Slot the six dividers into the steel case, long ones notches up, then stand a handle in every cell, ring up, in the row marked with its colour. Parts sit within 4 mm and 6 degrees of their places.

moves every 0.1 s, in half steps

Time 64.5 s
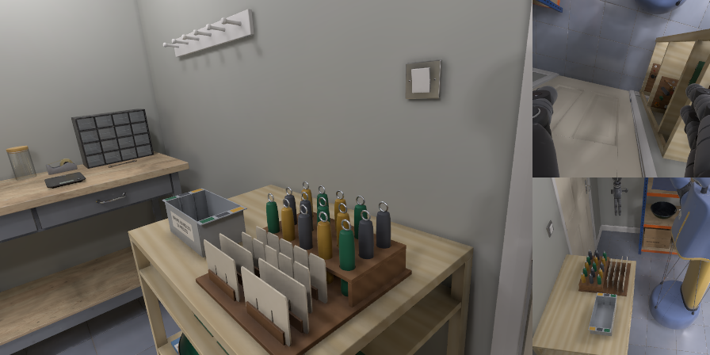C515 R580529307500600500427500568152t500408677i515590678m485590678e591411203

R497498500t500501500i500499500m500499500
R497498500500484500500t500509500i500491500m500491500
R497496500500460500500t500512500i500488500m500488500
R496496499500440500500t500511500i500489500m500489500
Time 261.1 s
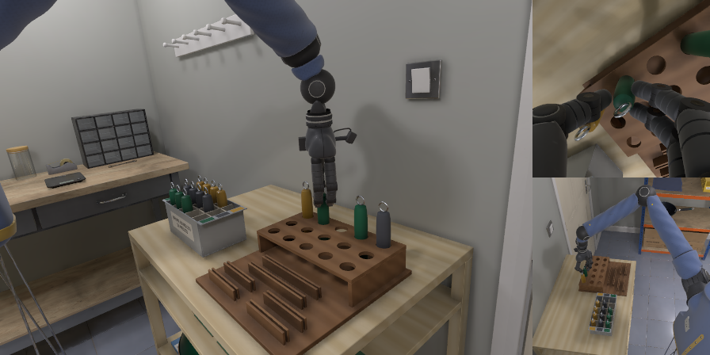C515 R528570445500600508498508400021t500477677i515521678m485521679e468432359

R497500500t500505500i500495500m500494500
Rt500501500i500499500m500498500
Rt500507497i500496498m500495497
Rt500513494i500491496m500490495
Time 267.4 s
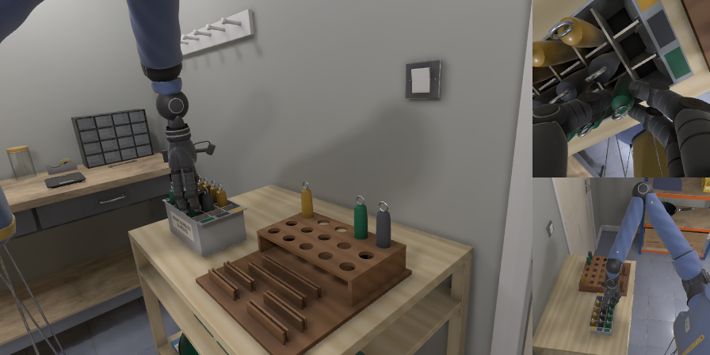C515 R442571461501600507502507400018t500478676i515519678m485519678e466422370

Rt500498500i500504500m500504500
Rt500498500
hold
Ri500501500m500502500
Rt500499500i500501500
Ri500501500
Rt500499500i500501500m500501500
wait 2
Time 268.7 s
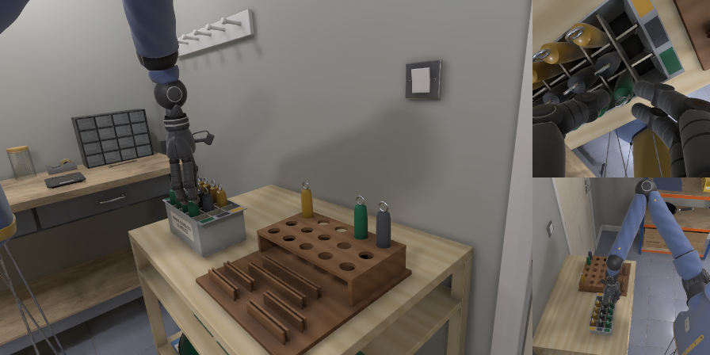C515 R442562461501600507502507400028t500474676i515525678m485524678e463418365

R503402500e464466454
R516416501e471478458
R547444498e485498466
R578470497499502501500e498512470
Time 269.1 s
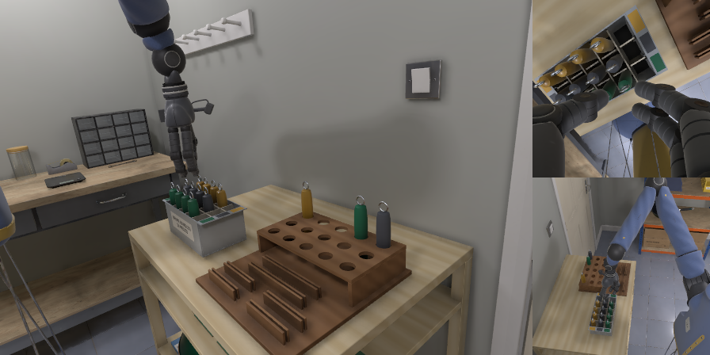C515 R447545461501600508502508400029t500473676i515525678m485525678e456412356

R599494495e507524479
R605508495e513528490
R606514494
R605514495500502497500
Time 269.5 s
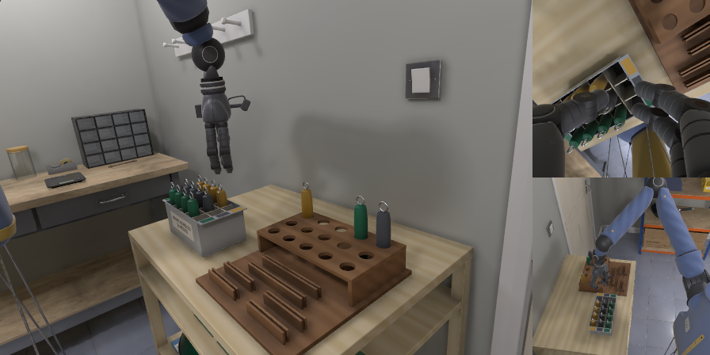C515 R471546459499600507502507400030t500473676i515525678m485525678e458417353

R603514497
R605514495500502497500
R607516495501502499500
R605516495
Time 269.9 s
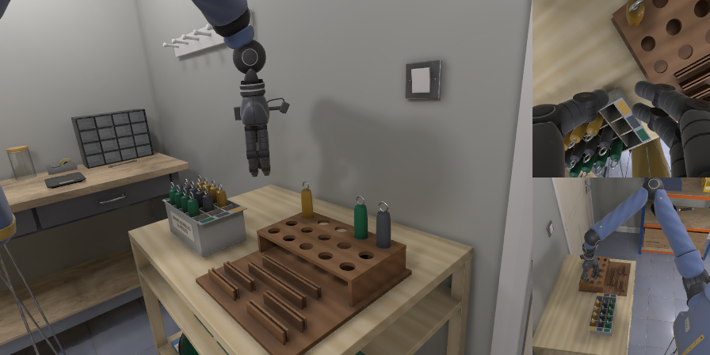C515 R494550458499600507500507400030t500473676i515525678m485525678e461420357

R606516494501502496500
R599514495e522522526
R578508497
R552506498501502499500
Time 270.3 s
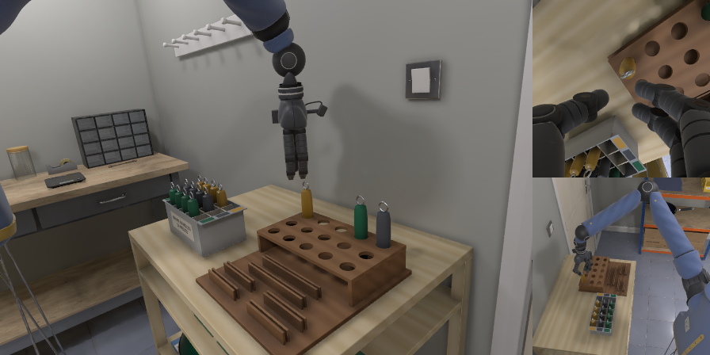C515 R515554457499600508499508400030t500473676i515525678m485525678e464423362

R525500500
R506496500500500497500
R497496500
hold
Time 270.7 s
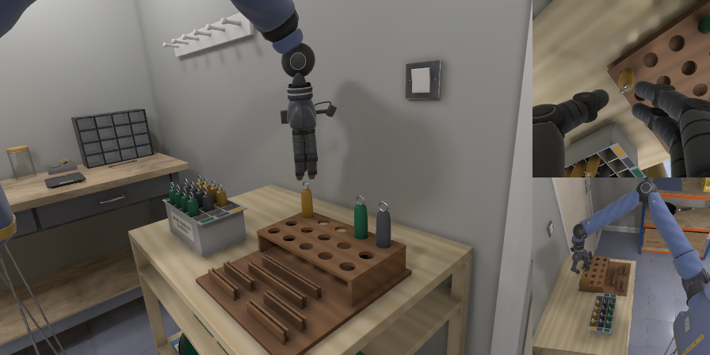C515 R519555457500600508499508400030t500473676i515525678m485525678e465423363

R497500500
R497512500
R497526500
R497538500
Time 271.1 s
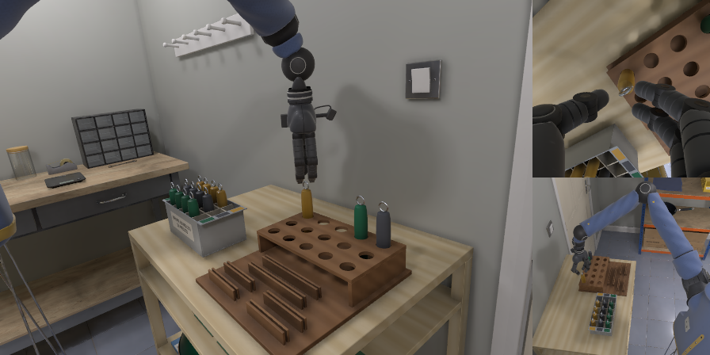C515 R519558457500600508499508400030t500473676i515525678m485525678e466424364

R497544500
R497542500
R497538500t500503500i500496500m500496500
R497528500t500504500m500495500
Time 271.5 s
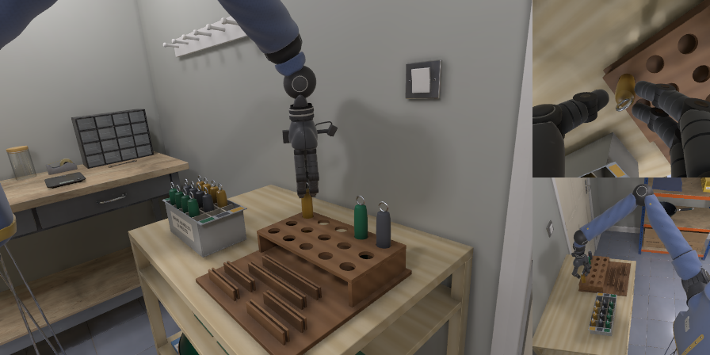C515 R519568457500600508499508400029t500474676i515525678m485524678e468428366

R496520499i500496500m500495500
R496508501t500504500i500496500m500495500
Rt500504500i500496500m500495500
R497496500t500504500i500496500m500495500
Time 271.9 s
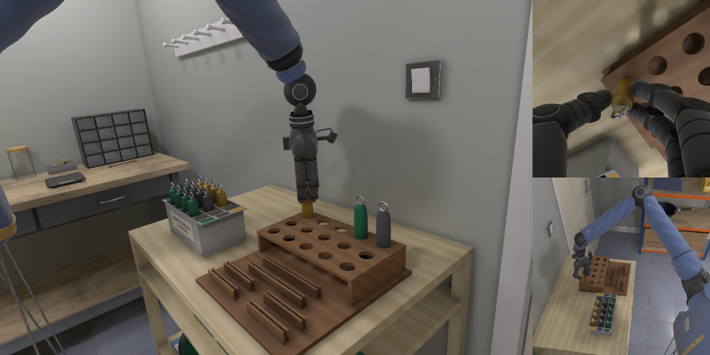C515 R519571457500600508499508400019t500478676i515520678m485519679e469430367

Rt500502499i500498499m500498499
Rt500508497i500494498m500493497
Rt500514494i500490496m500489495
Rt500516494i500489496m500488495
Ri500489496m500487495
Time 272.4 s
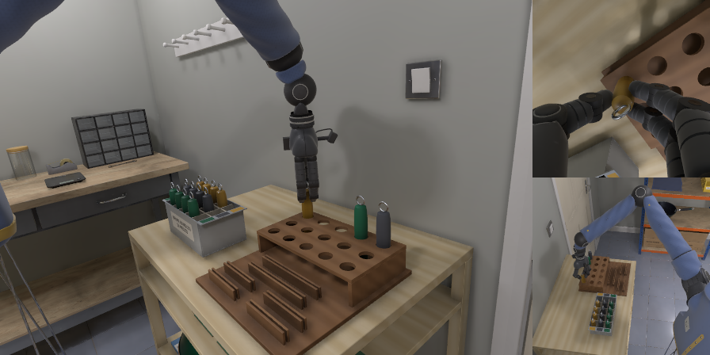C515 R519571457500600508499508400015t500480676i515518677m485518678e469430367

hold
Ri500489496
R496494499
hold
hold
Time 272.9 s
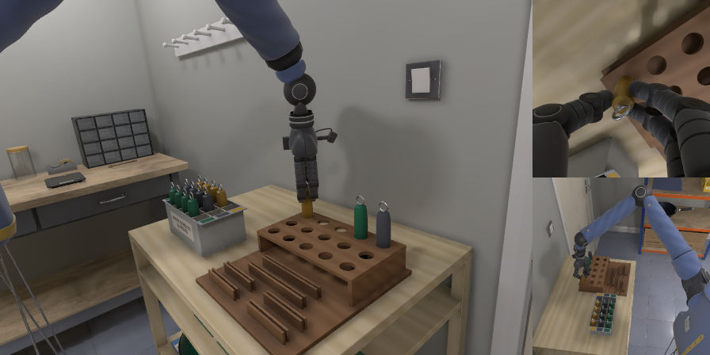C515 R519571457500600508499508400015t500480676i515518677m485518678e469430366

hold
R497476500
R497454500e494492492
R494428500e487482488
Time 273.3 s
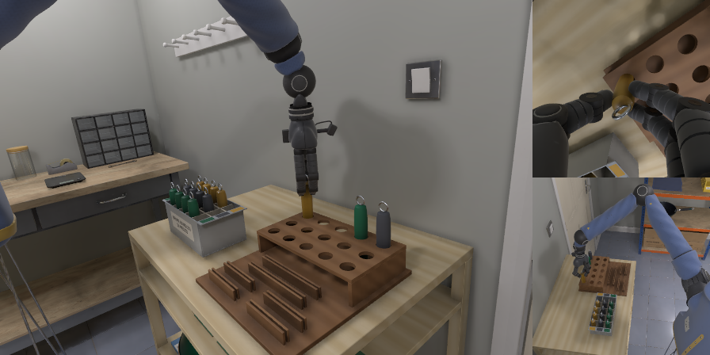C515 R519565457500600508499508400015t500480676i515518677m485518678e468428365

R493414499e481470490
R496400501e479462493
R490402502e479464493
R469414506
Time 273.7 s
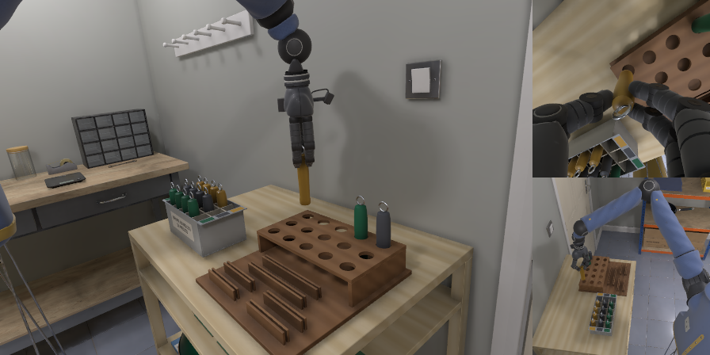C515 R517545457500600509499509400015t500480676i515518677m485518678e463420361

R444430510
R421452513499502501500
R406470515
R400486515499502501500
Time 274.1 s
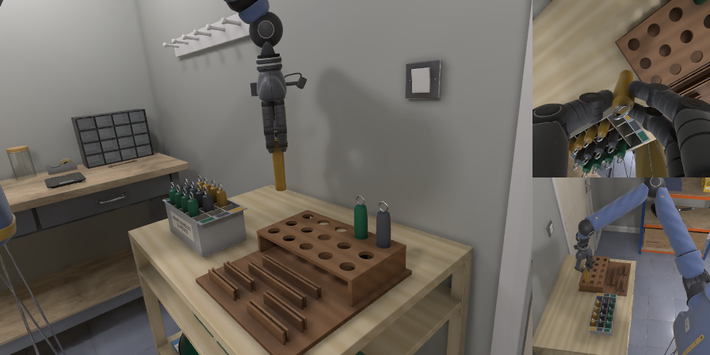C515 R503536459500600508498508400015t500480676i515518677m485518678e458414357

R398492516499502501500
R397496518499502501500e499500496
R397498518
R401504516500502503500
